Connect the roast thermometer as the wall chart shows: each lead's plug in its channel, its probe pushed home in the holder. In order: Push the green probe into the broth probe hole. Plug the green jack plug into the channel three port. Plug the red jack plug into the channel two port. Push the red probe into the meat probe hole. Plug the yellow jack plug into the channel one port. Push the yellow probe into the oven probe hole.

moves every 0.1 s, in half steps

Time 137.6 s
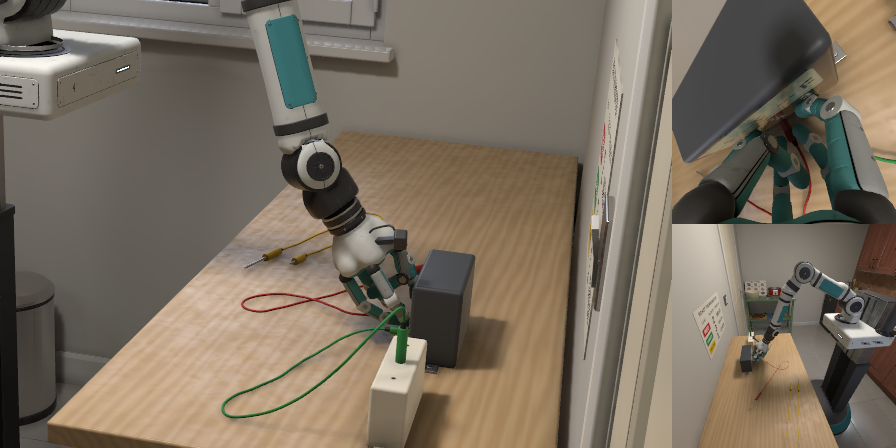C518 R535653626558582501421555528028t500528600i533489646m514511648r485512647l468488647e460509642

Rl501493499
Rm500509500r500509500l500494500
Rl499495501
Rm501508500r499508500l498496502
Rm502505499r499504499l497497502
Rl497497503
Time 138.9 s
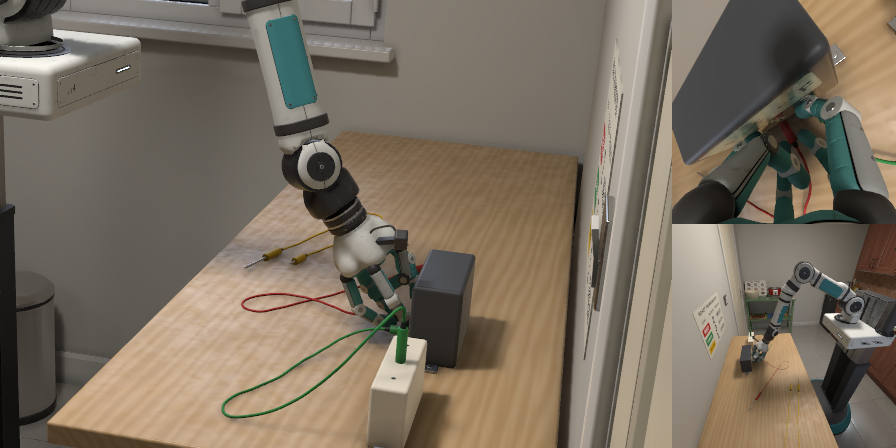C518 R535653626558582501422555529038t500529600i533490646m516521647r485521646l466490646e460509642

Ri501498501l499493501
R502496499l500493502
R500490497l503494502
R500484497i500498500l505495502
R493488501500502497500l506495502
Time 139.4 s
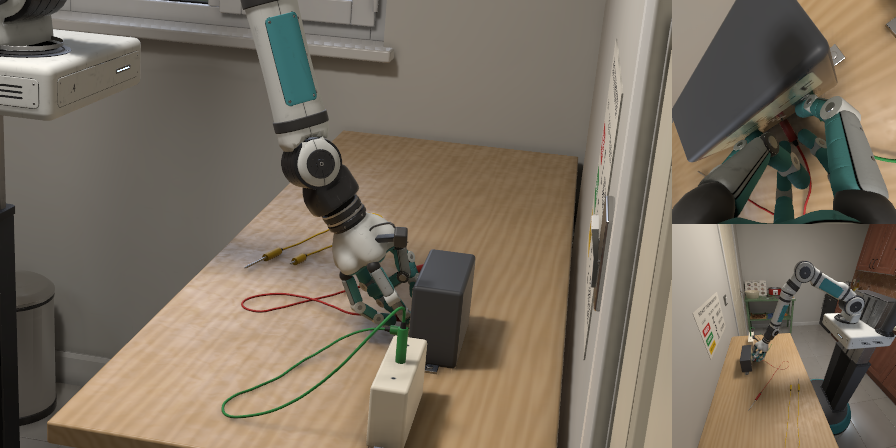C518 R535652626558582501422555528038t500528600i533489647m516521647r485521646l468489647e459508642

R484494502501502494500l504495501
R478500505i500500499l500498500
R478502505499500496500i500501500l497503499
R488508504l496504499
R497512502i500501500l497503499
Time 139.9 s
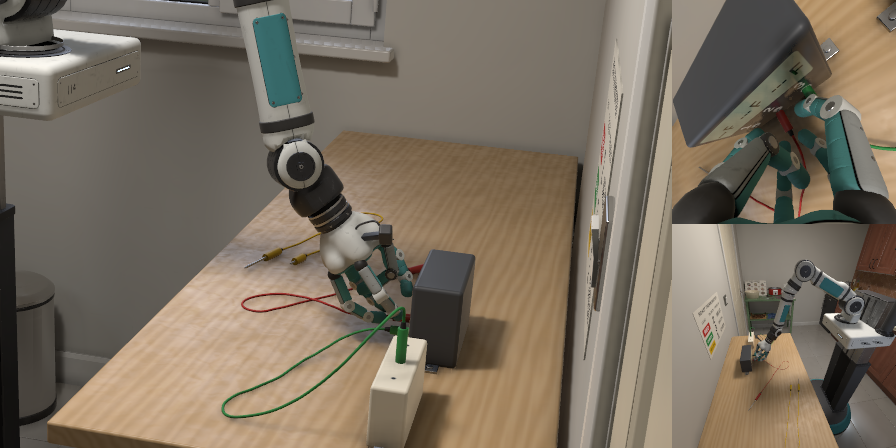C518 R531652627561579500424558529038t500528600i533489647m516521647r485521646l469488647e459508641

R501508502
R500502500
hold
hold
Rm496494500r504494500
hold
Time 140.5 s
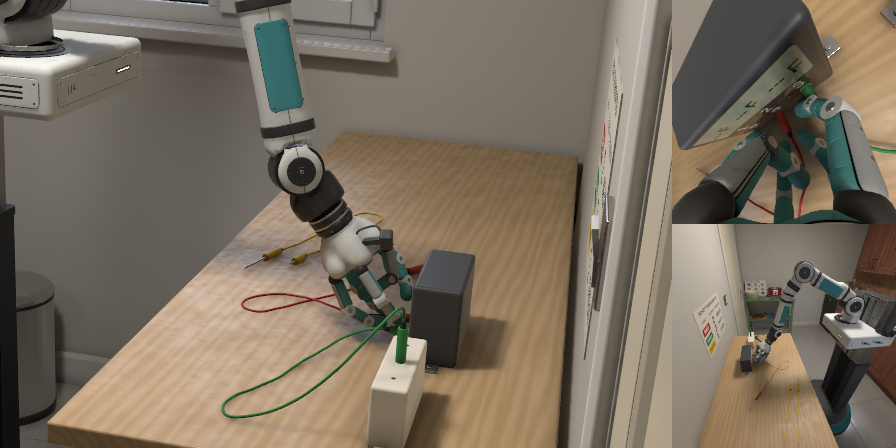C518 R531654627561579500424558529037t500528600i533489646m515521647r485521646l467489647e459509641

Rm496494500r504494500
Rm496494500r504494500
Rm496494500r504494500
Rm496494500r504494500
Rm495495499r504494499
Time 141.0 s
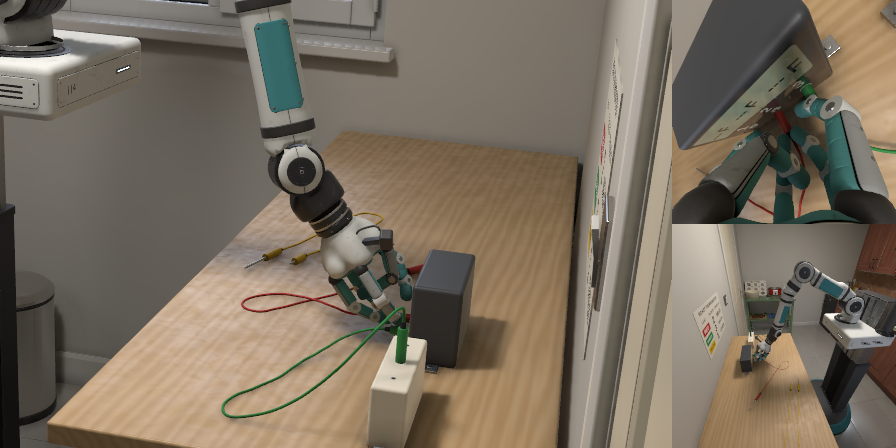C518 R531654627561579500424558529023t500529600i533489646m510512648r491512647l467489647e459509641

Rm495495499r505495499
Rm494496499r505495499
Rm493496499r506496499
Rm492496498r507496499
Rm490494496r509495497
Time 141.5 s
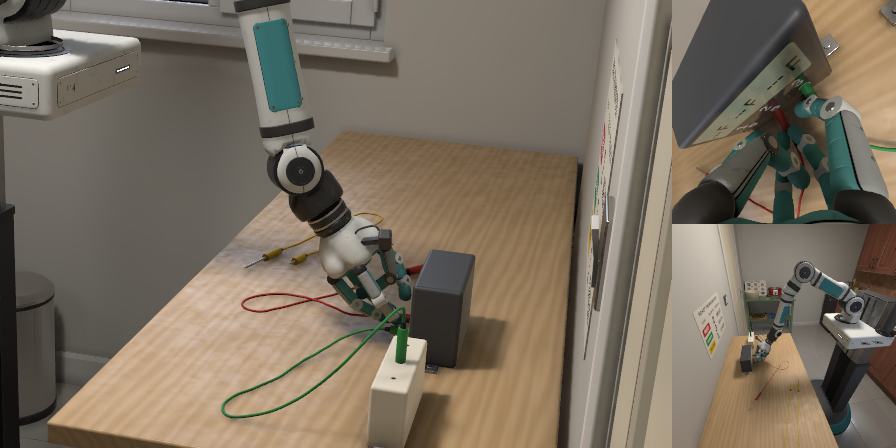C518 R531654627560580500424558529019t500528600i533489646m508510649r492509649l467489647e459509641

Rm487491492r511493494
R504498499
R506496498
Rm498500498r502501498
Rm499502499r502503499
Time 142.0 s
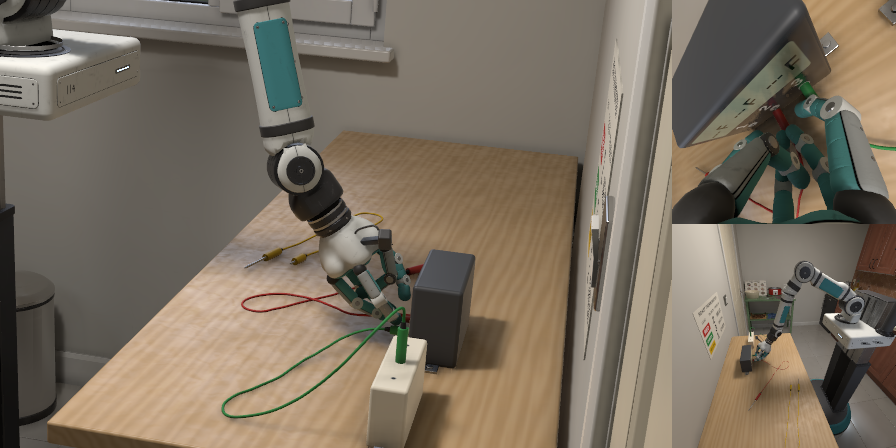C518 R531654627560580500423557529017t500528600i533489646m507508649r493508649l467489647e459509641

Rm498503499r503504499
Rm496500497r506500497
Rm493495495r509496495
R505498496m490491493r511491493
R509494495
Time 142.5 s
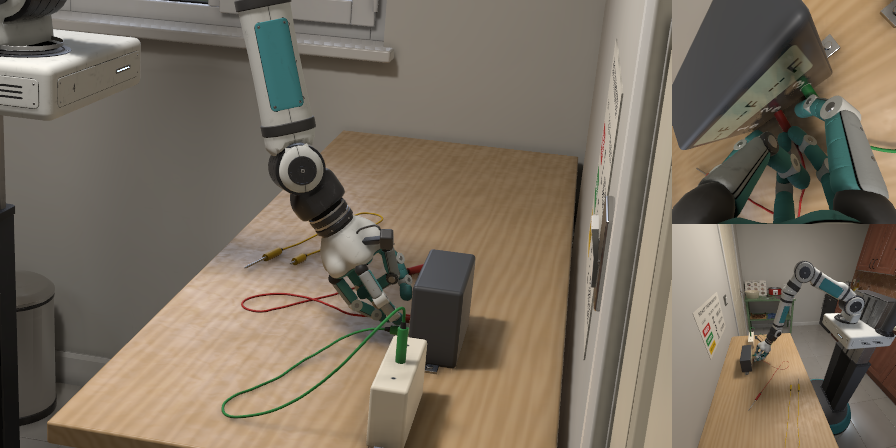C518 R531654627560580500423558529020t500528600i533489646m508510648r493510648l467489647e459509641

R512492496m496495498r503495498
R516492495m495494498r505492497
R521492494m495495499r504492497
R521494494m495493498r504490496
R521494494m495491496r505488494
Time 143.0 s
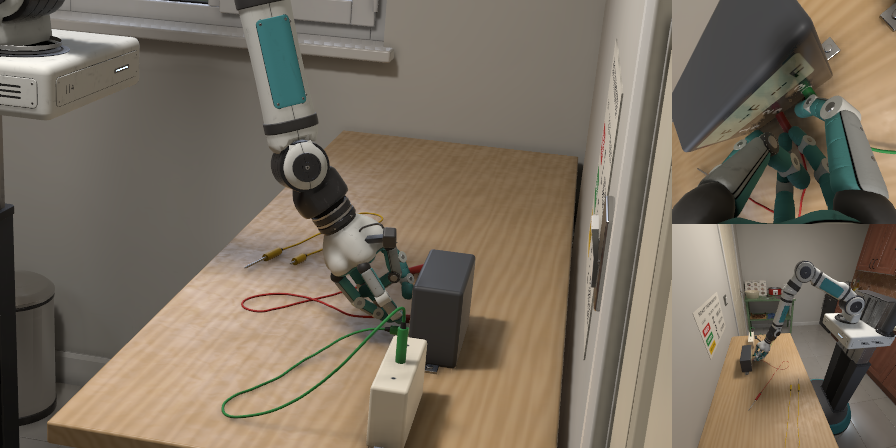C518 R532653626559580500423557529023t500529600i533489646m507513650r492513650l467489647e459509641

Rr505487494
hold
hold
R522496495
R525494496
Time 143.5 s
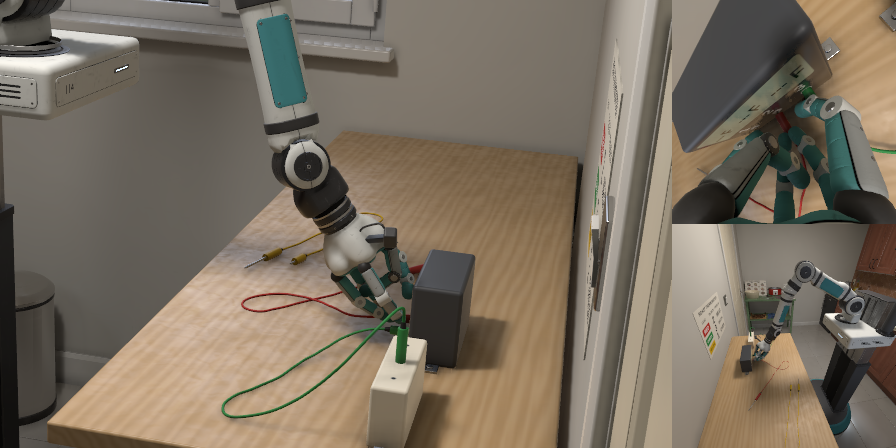C518 R532653626559581501423556529023t500528600i533489646m507513650r492513650l467489647e459508641

R526494494
R528494493
R528494493
hold
hold
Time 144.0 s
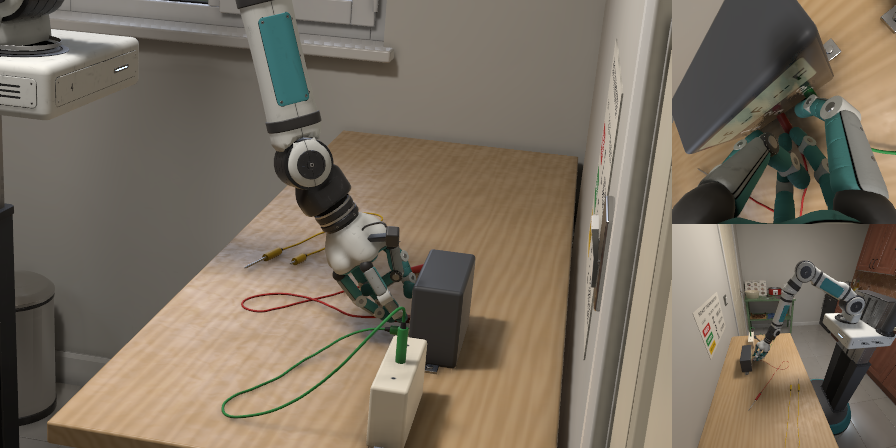C518 R532652626558581501422556529025t500528600i533489646m508515651r491514651l467489647e459508642

hold
R528494493
R529492492
R531492493
R529494492
R512502498
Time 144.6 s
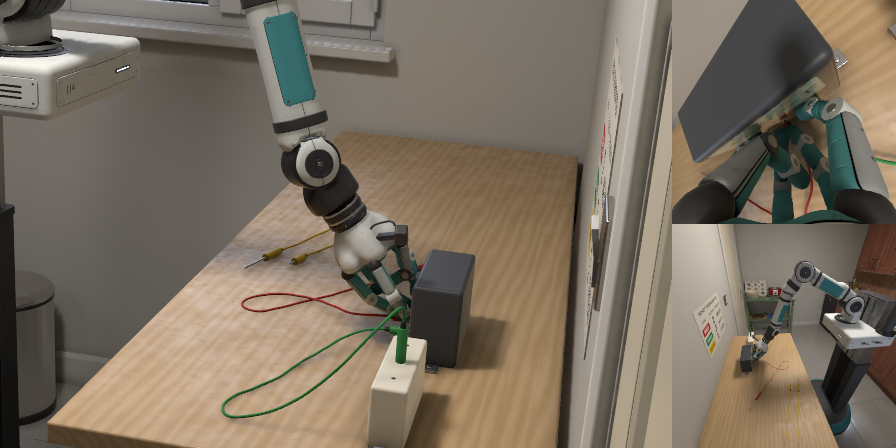C518 R536652626560580500423557529013t500528600i532493645m506506648r495501645l469493645e459509642

R508496497500502497500i502493502l497492502
R506498498i503488503l495487503
Ri503487503l494486503
Ri504486503l492485503
R506504498i506486503l491485503
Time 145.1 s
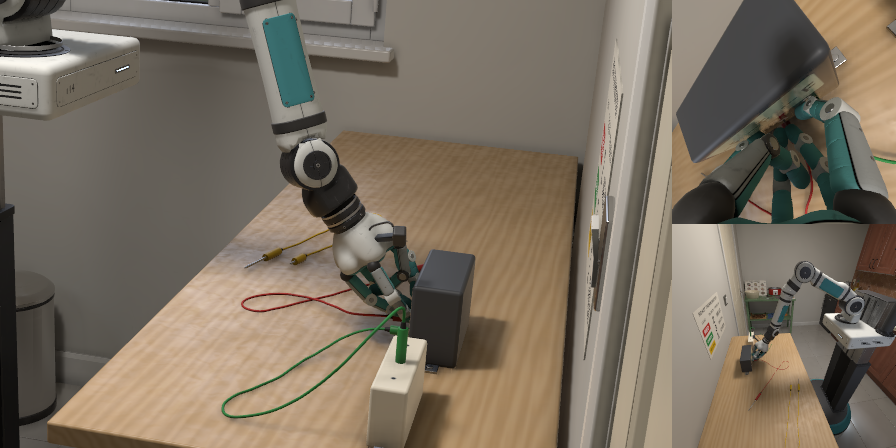C518 R535652626560580500423557529012t500528600i531491646m506505648r495500645l468492646e459509642

R503510500i508485503l490484503
R504508499
R509506498
Ri504507500l499506500
Ri506510499l500510500
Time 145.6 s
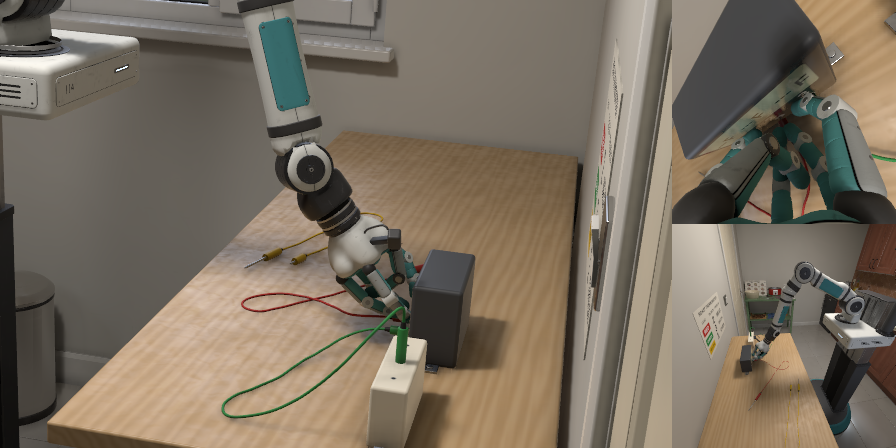C518 R534653626560580500424558529011t500529600i531486647m506503646r495498644l467486647e460510641

Ri507510499m504506501r500509501l500512499
hold
Ri500497501m503506501l501499500
Ri497491502m502507501r499508501l501494501
Ri496489503m502508501r500509501l500493501
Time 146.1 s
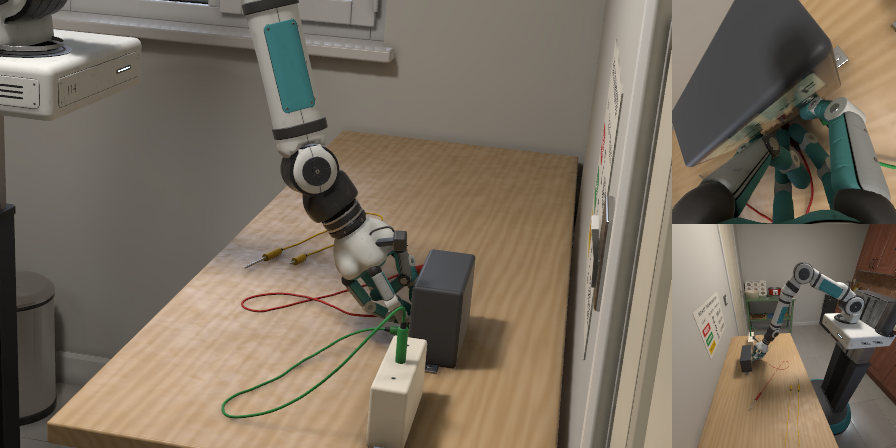C518 R536653626560580500424558529016t500528600i535494646m511508647r496503643l467494646e460510642

Ri495490502m502508500r501510500l500495500
Ri494490501m502507500r501510500l499494500
Ri495490499m504506500l499493500
Ri496489497m505504500r498509501l499492500
hold
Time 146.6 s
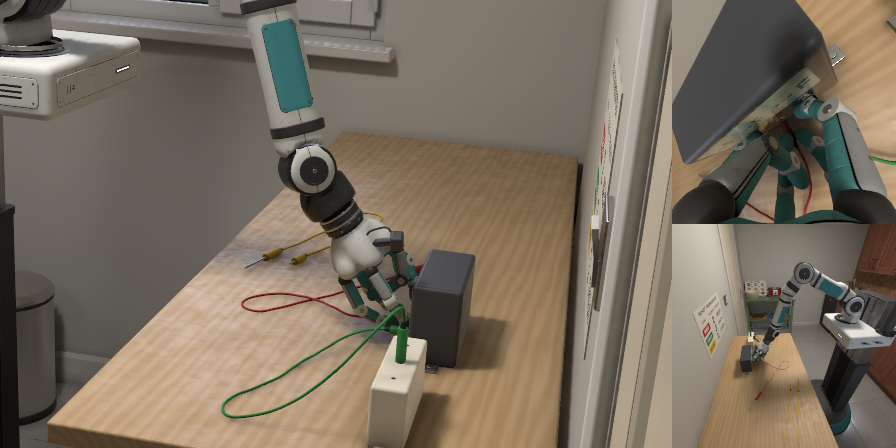C518 R535654626560580500424557530025t500529600i530489647m515518647r497509639l467489646e460510642

hold
hold
hold
hold
R505488496i506503502m500498500r488509507l499501501
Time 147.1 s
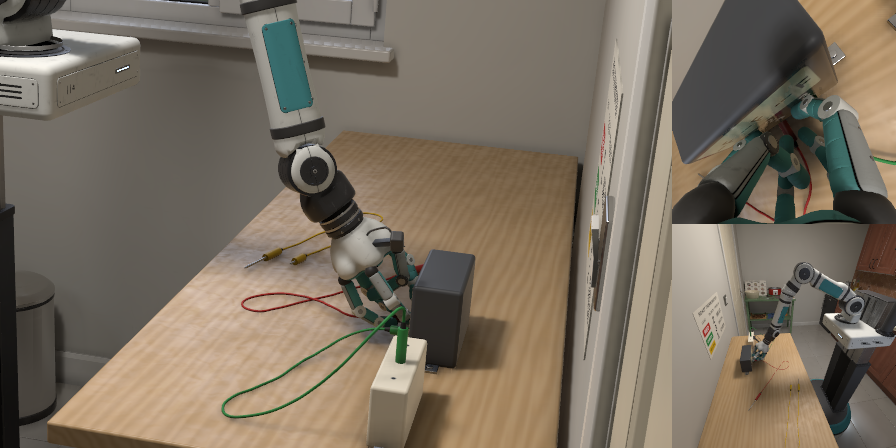C518 R535654626560580500423557530027t500528600i529487645m517519647r496511638l468489646e460510641

R503482498i509505503r486508507l499501502
R494486499i511507503r483506506l499501502
R484494502499498498500i510504503r489509505l499499503
R478498505i500499500m499501500r498506503l499498501
R478500505i495496499m499502499r504503501l501499499
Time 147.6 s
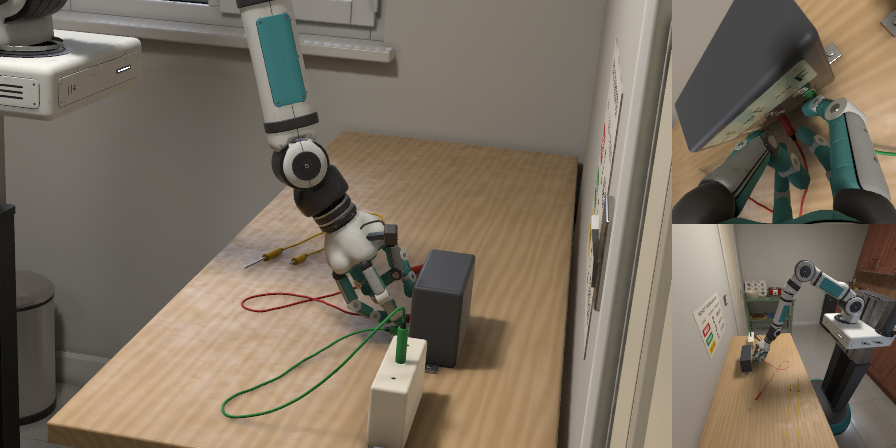C518 R532652626561580500424558528040t500529600i539493648m517518647r480523648l466489648e459508642

R490506503i493496498m499503499
R500512503m499503500r504499499
hold
R500502500i499499500r501499500
Rm500501500
hold
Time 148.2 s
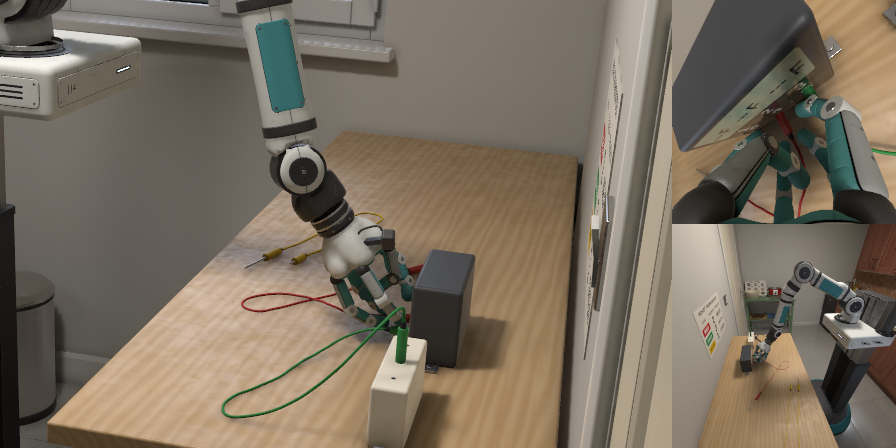C518 R532654627561580500424558528038t500529600i533489647m516521647r484522647l467489647e459509641

Rm495494500r504494500
hold
Rr504494500
Rm496494500r504494500
Rm496494500r504494500
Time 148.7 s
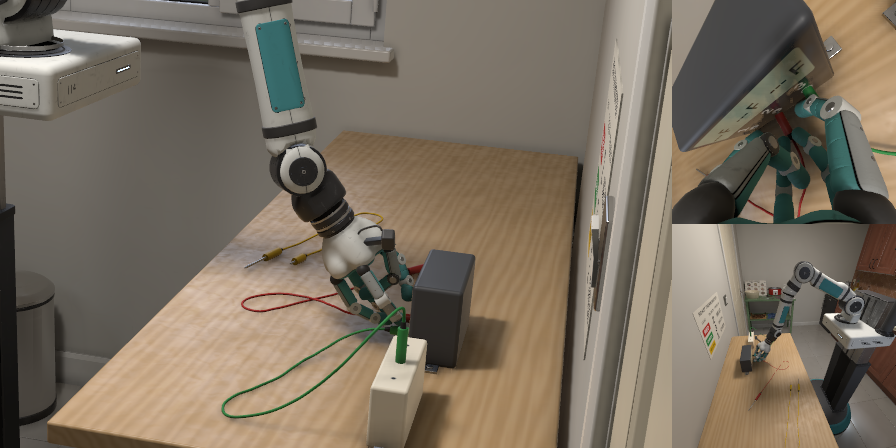C518 R532654627561580500424558528027t500528600i533489647m510514648r489514647l467489647e459509641

Rm496494500r504494500
Rm495494499r505495499
Rm495495499r506495499
Rm494495499r506496499
Rm493495498r507496499
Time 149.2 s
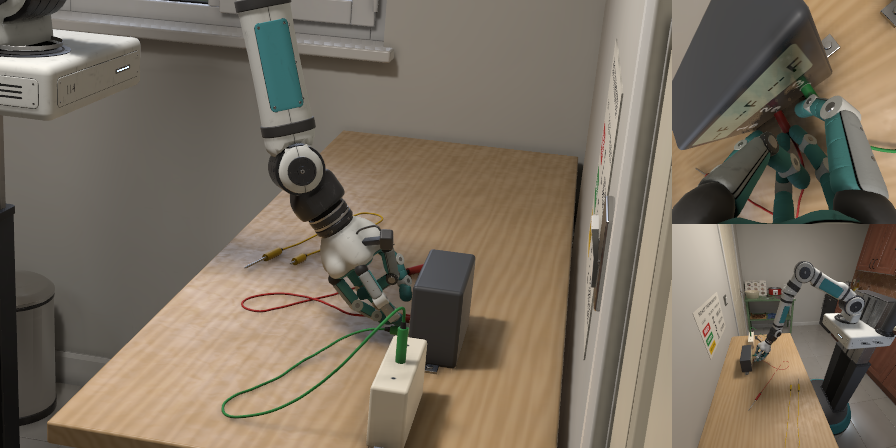C518 R531654627560580500423558528022t500528600i533489647m509511650r491511650l467489647e459509641

R503498500500500497500m492494497r509495498
R504498499r509495497
hold
hold
R505494496
R506492495
